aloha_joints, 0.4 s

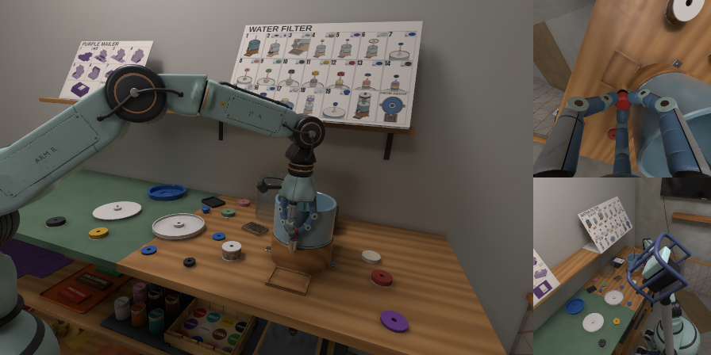R joints 55 39 60 10 75 -57, 360 -495 151, 1 2 -100, 100 0 1, 16, tips 0 -15 146, 14 9 146, -14 8 146. Torso joints 165. Base. Camera -280 -638 484, 90 32 -29, 34 -94 5
[0.952, 0.689, 1.050, 0.182, 1.308, -0.996, 0.11, 0.000, -0.015, 0.146, 0.014, 0.009, 0.146, -0.014, 0.008, 0.146, 0.165, 0.000, 0.000, 0.000]

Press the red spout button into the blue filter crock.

[0.948, 0.688, 1.074, 0.179, 1.277, -0.995, 0.22, 0.000, 0.015, 0.126, -0.024, -0.013, 0.109, 0.024, -0.013, 0.109, 0.165, 0.000, 0.000, 0.000]
